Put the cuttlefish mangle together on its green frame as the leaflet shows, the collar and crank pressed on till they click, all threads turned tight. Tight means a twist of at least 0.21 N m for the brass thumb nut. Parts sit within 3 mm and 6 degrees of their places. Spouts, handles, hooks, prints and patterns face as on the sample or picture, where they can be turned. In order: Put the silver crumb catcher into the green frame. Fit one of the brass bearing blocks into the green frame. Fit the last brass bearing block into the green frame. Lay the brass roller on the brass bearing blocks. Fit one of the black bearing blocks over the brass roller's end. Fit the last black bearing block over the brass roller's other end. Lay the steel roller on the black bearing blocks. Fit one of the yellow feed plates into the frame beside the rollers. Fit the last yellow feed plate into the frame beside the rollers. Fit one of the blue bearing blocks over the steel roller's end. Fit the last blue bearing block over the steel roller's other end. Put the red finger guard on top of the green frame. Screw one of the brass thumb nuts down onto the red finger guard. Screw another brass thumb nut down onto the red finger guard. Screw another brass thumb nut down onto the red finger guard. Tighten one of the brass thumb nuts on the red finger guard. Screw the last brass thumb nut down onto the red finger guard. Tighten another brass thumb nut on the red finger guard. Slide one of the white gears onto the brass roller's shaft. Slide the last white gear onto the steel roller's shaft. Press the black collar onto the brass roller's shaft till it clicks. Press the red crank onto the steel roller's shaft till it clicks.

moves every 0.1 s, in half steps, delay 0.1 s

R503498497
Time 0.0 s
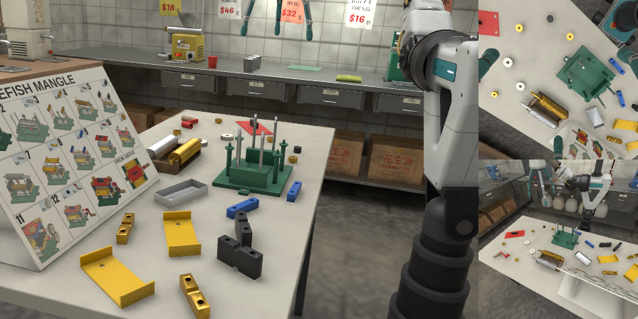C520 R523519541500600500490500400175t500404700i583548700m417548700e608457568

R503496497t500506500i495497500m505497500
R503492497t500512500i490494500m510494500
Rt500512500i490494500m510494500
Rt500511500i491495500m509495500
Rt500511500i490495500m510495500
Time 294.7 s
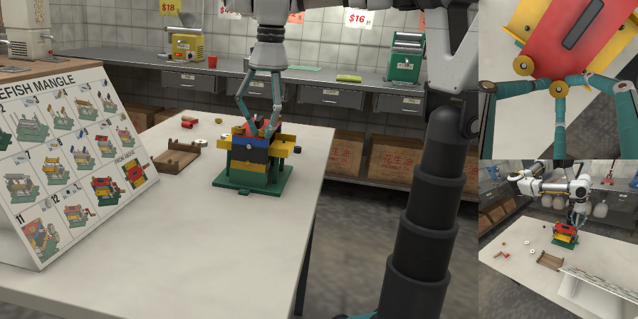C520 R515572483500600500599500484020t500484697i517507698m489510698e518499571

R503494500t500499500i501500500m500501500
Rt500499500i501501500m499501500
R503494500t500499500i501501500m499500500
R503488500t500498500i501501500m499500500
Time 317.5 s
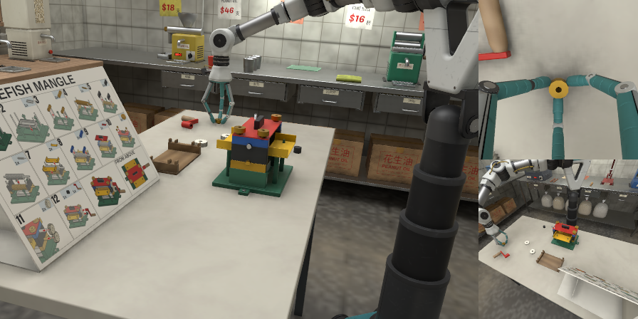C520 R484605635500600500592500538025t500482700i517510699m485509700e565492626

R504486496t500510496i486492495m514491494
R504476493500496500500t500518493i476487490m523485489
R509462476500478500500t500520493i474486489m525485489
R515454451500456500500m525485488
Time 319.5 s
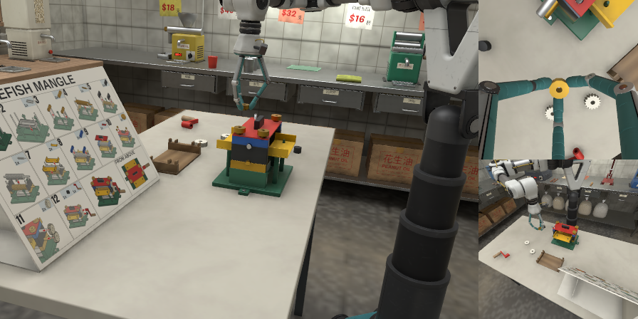C520 R507570547500600500401500486021t500484698i516510699m486508699e554492619

R531460390499396499500
R526470410500416500500
R518488440500446500500
R511502467500470500500t500518494i475485490m525486489
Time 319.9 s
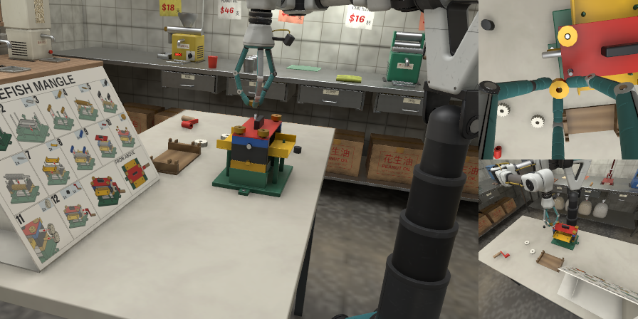C520 R512564528500600500428500431021t500484698i515510699m486508699e542495610

R507508487
R504504496500496500500
hold
hold
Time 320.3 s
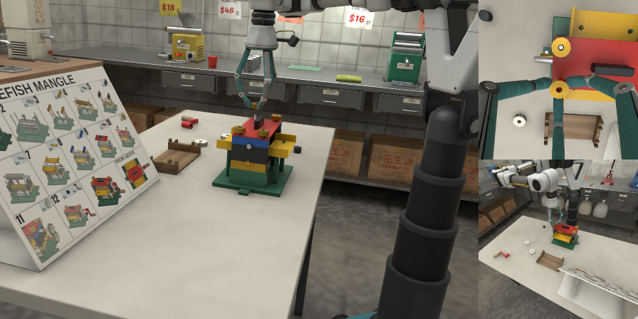C520 R512565525500600500434500425021t500484699i516509699m486508699e541496609

Rt500512496i482490493m517490493
R503498500
hold
R503500503
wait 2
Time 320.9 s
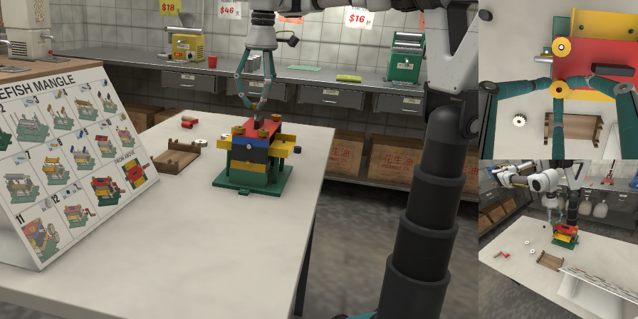C520 R512565526500600500434500425022t500483699i516509699m486508699e542496609

hold
hold
R503498497500508500500
R503500497500516500500
R501500499500526500500
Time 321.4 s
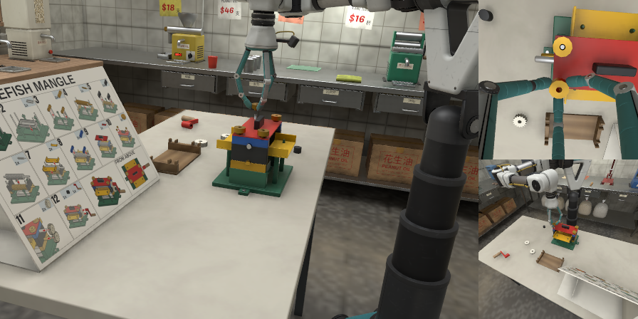C520 R512565526500600500432500427022t500483699i516509699m486508699e542496609

R501502499497530500500
R503502500497532500500
R504502498497532500500
R504500498500532500500
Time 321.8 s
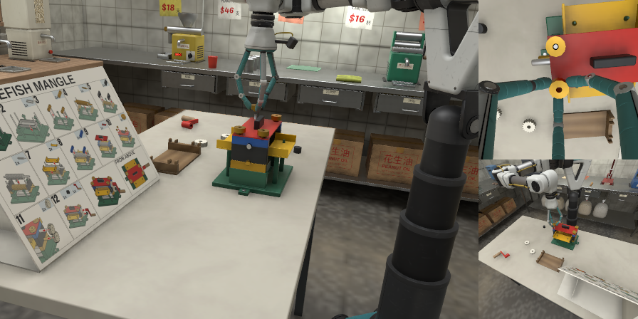C520 R512566526500600499420499440022t500483699i516509699m486508699e542496610

R503500497500532500500
R501502499497532500500
R501502499497532500500e509490508
R503508500499526501500
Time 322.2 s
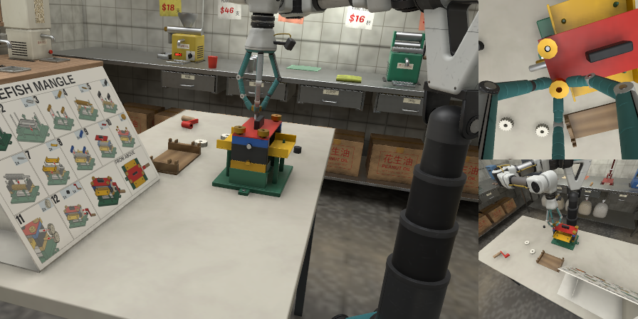C520 R512567526500600498409499458022t500483699i516509699m486508699e543496610

R503512497500518500500
R503516497
R504514498
R504510498
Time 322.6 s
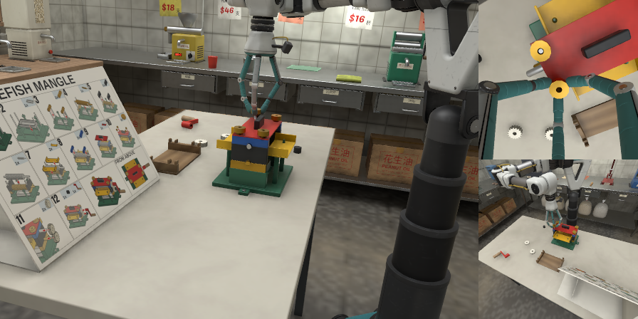C520 R512569526500600497405499468022t500483699i516509699m486508699e543496610

hold
Rt500513496i480489492m518489493
Rt500515495i478487490m521487491
Rt500517494i476486489m524486489
R504500498500508500500t500518494i475486489m525485489
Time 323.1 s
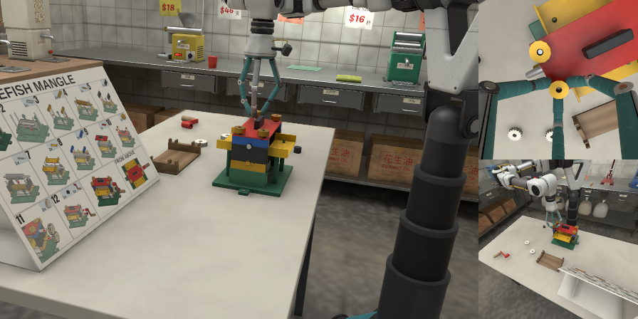C520 R512570526500600497405499468021t500483698i516509698m486508699e543496610

R504500498500548500500
R504500498500594500500
R504500498500626500500
R506500497500638500500
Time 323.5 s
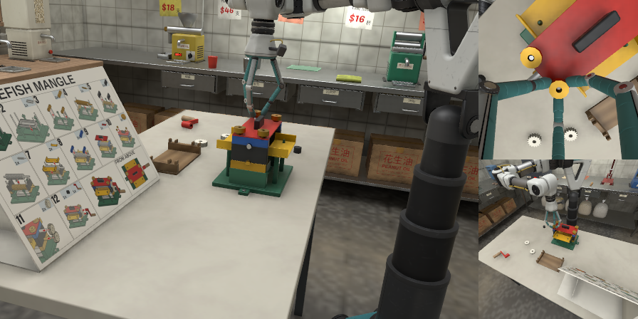C520 R512570526499600498401499513021t500483698i516509698m486508699e543497610

R506500497500642500500
R504500496500642500500
R503500497500642500500
R503500497500642500500e497502494
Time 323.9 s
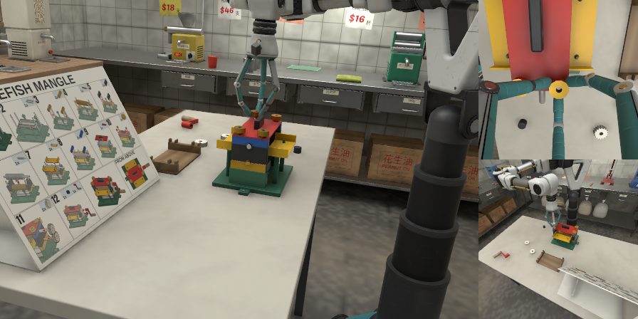C520 R513570525498600499446499584021t500483698i516509698m486508699e543498609

R503498497500642500500
R503498497501642501500
R503498497501642501500t500515496i477489491m520487492
R501500499500642500500t500512497i481491493m516489494
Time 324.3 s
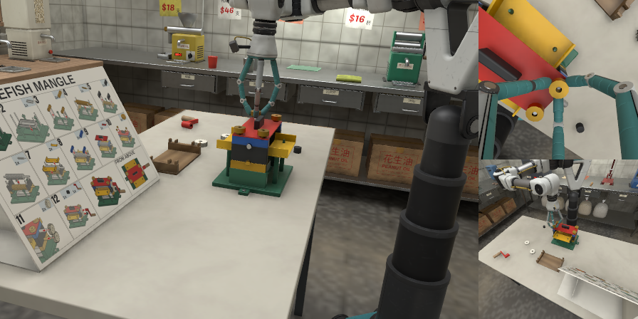C520 R513570525498600502530499595021t500483699i516509698m486508699e541499608

R501500499500642500500
R501500499500640500500t500515495i479490491m519488492e501500501
R500500497501640499500t500517494i477488490m522487490
R501500499500640500500t500519493i475487489m525486489
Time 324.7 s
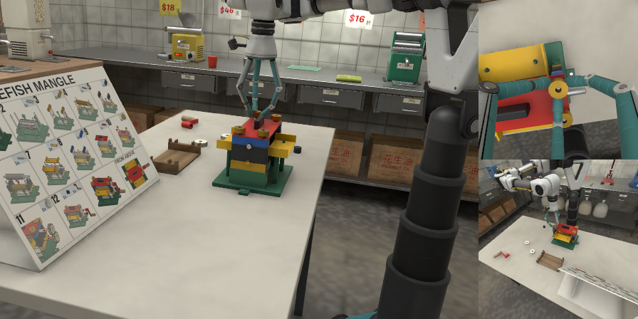C520 R512570525500600502592499539021t500483699i515509698m486508699e541500607

R501500499500642500500m525485489
R501498501500642500500
R501498501501642499500
R501498501501640499500
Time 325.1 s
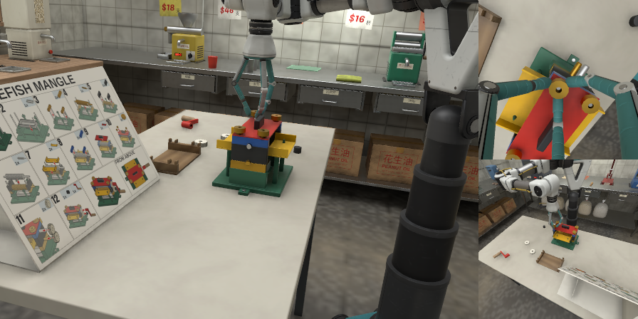C520 R512570525502600501589499454021t500483698i515509698m486508699e541501607

R503500500501640499500
R503500500500640500500e510496510
R504498501500642500500
R504498501500634500500
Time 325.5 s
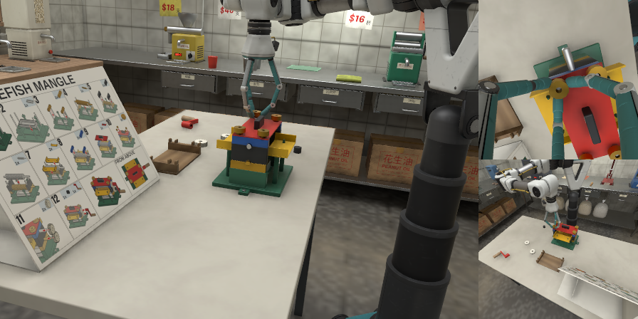C520 R512570525503600499522498402021t500483698i515509698m486508699e542502608

R503498500500592500500
R503498500500546500500
hold
Rt500514496i478487491m521487491
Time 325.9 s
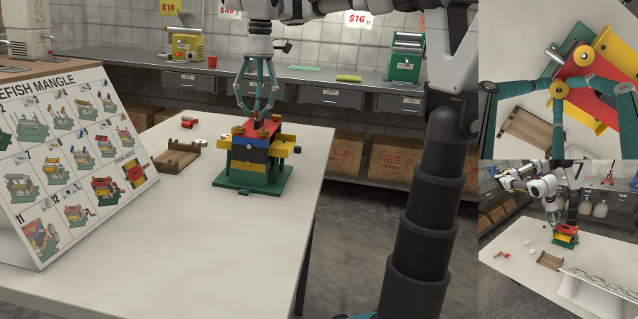C520 R512570525502600498481498402021t500484698i515509698m486508699e543502609

Rt500511497i482490493m517489493
Rt500509498i486492495m513492495
R504500498501494499500t500503499i495497499m505497499
R504500498501486499500t500500499i500501500m500501500
R503498497500466500500t500499500i501501500m499500500
R503498497501446501500t500498500i502500500m499501500
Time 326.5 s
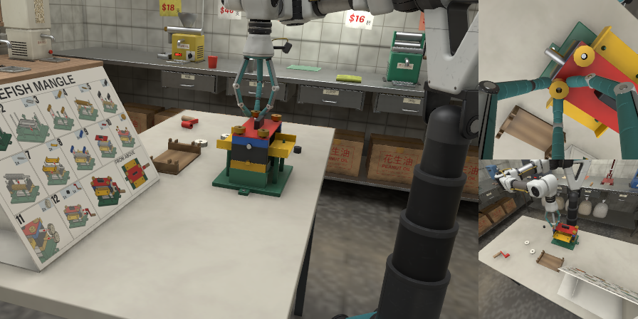C520 R512570525503600498486499401025t500482698i516511699m484509699e543502609

R503496497500414503500t500498500i502500500m499501500
R503496497500388503500t500498500
R504496498500370503500t500499500
R504496498500366503500t500499500m498502500e502488504
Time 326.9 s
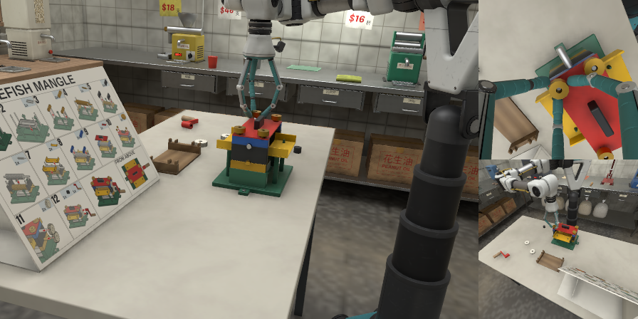C520 R512570525502600500540499408028t500480699i518511699m482510700e542502608

R504494498500364503500
R503494497499364501500m498501500
R503494497499364501500t500498501i501500500
R503496497499364501500
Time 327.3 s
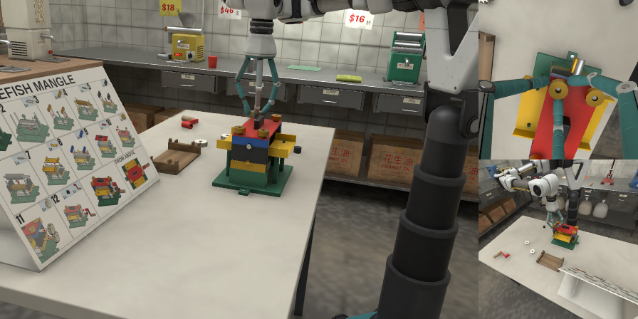C520 R512570525501600500595499469031t500479699i519511699m480511700e542500608

R504496498499364501500
R504498498500364500500i501501500
R504498498500364500500
R503498497500364500500e503490506
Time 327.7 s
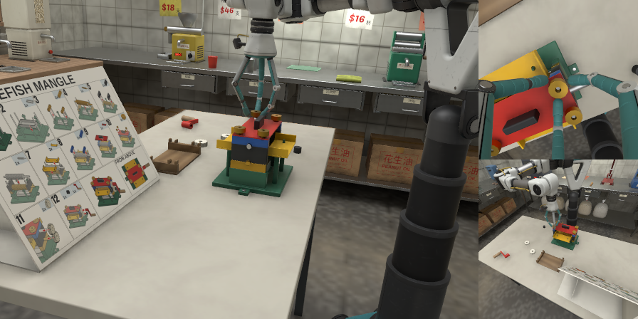C520 R512570525500600500586500550033t500477699i520511699m480511700e542500608

R503498497500364500500
R501496499500364500500
R504498498500364500500
R504498498500364500500
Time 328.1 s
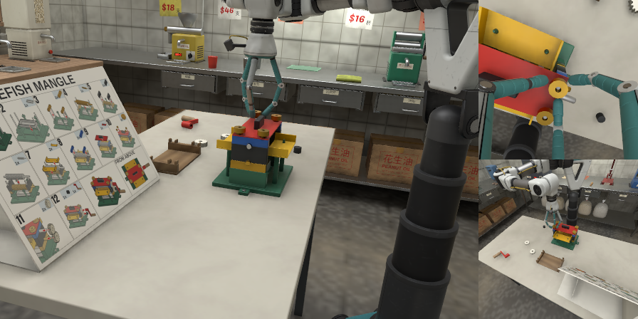C520 R512570525500600500520500598034t500477699i520512699m480511700e542499608

R504498498499364501500
R501496499499364501500
R503496500500364500500
R504498498500364500500e505488507
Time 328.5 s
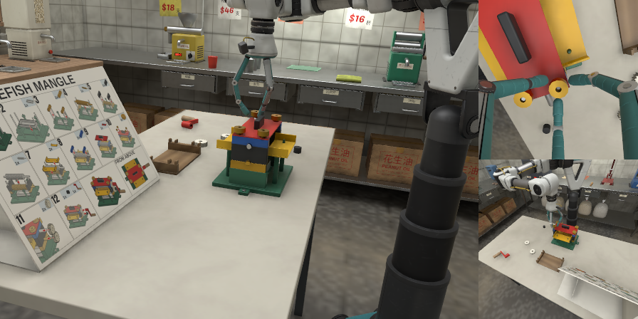C520 R512570525500600500440500580034t500477699i520512699m480511700e542499609

R504498498500364500500
R501498499500364500500
R503498500500364500500
R503498500500372500500
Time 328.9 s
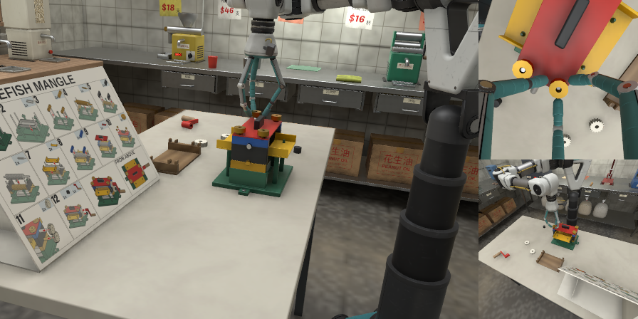C520 R512570525500600500400500508034t500477699i520512699m480511700e542497609

R504498498500410500500
hold
hold
hold
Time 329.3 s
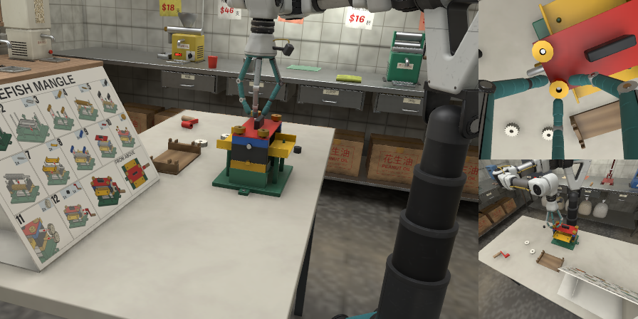C520 R513570525500600500409500460034t500477699i520512699m480511700e542497609

hold
R501498499500502500500t500505500i497498500m505498500
R501498499500506500500
R501498499500510500500t500505500i497498500m505497500
R504496498500518500500t500504500i497498501m504498500
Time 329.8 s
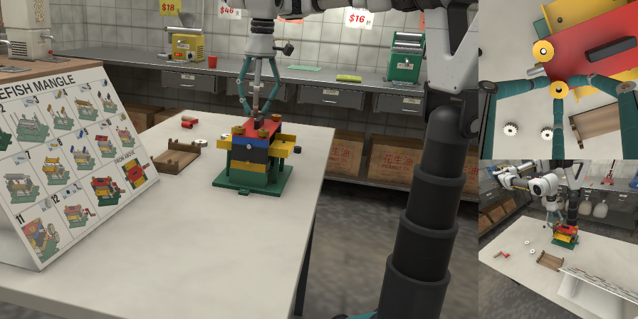C520 R512570525500600500408500461026t500481700i518510699m483510700e542497609

R504496498500534500500t500500499i496498501m500499500
R503498497500554500500t500502500i499499500m503498499
R503498497501586501500t500509497i489494495m512491495
R501498499501612501500t500516495i482491492m520486491
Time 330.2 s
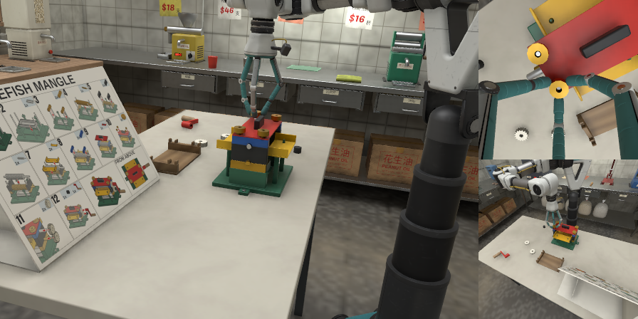C520 R512570525500600500401500485024t500482700i517509700m484510700e542498609

R503498497500630500500i481492493e504498504
R503496497500636500500
R501496499500636500500
R501496499500636500500
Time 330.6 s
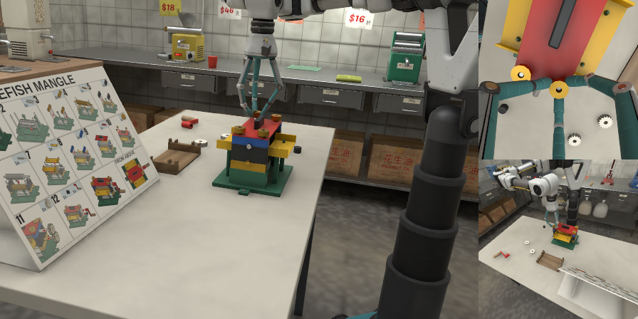C520 R513570525500600500420500559022t500484699i516508699m485510699e542498608

R501496499500636500500
R503498500501638501500
R503498500501638501500
R503496500501636501500t500515495i480492493m519486492e504498504
